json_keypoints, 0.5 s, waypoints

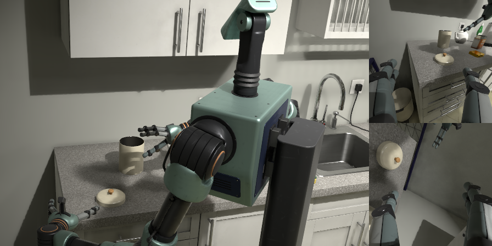R 493 -275 225, 69 68 -26, -15 48 87, 126, tips 0 -75 146, 12 74 147, -12 74 147. L 569 51 100, 38 -91 -18, -92 -38 0, 126, tips 0 75 145, 12 -74 147, -12 -74 147. Camera -265 1072 950, 38 -84 -38, -90 -43 7
{"right": {"points": [410.4, -355.7, 256.2, 503.9, -309.6, 162.1, 482.7, -239.6, 288.6], "thumb": [0.0, -74.9, 145.6], "index": [11.5, 73.6, 146.7], "middle": [-11.5, 73.7, 146.7]}, "left": {"points": [523.6, 160.3, 120.6, 501.5, 23.1, 99.8, 636.4, 79.3, 99.2], "thumb": [0.0, 75.1, 145.4], "index": [11.5, -74.1, 146.5], "middle": [-11.5, -74.1, 146.5]}}

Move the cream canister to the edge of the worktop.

{"right": {"points": [433.5, -370.1, 255.1, 533.8, -320.7, 170.1, 553.5, -327.7, 314.7], "middle": [-11.5, 73.6, 146.8]}, "left": {"points": [523.9, 160.0, 120.6, 501.8, 22.8, 99.8, 636.7, 79.0, 99.3]}}
